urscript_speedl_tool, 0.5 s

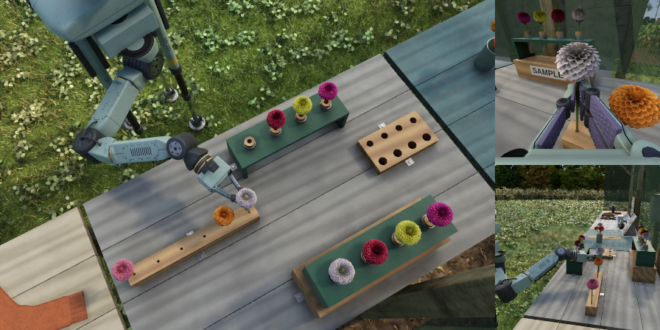R -57 1062 304, 74 14 -65, -66 0 -75, 4. Base. Camera 1212, -5 93 36, 100 5 0

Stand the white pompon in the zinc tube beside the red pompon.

speedl(in_tool([0.164, -0.047, -0.099, -0.02, 0.00, 0.00]), a=5)
rq_move(244)
set_base([0.000, 0.000, 0.000])
